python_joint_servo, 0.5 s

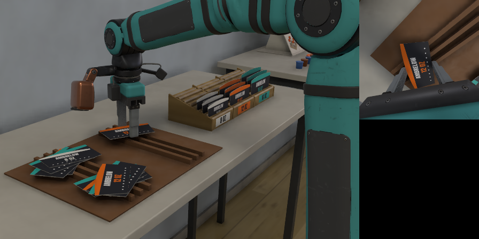R joints 20 3 104 0 73 -80, 642 -211 34, 0 0 -100, -86 50 0, 65. Camera 16 602 430, 48 -81 -34, -86 -51 2
arm.servo_j([0.349, 0.055, 1.812, 0.002, 1.274, -1.391])
arm.gripper.move(0.065)

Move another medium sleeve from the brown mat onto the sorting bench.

arm.servo_j([0.457, -0.059, 1.909, -0.002, 1.289, -0.760])
arm.gripper.move(0.057)
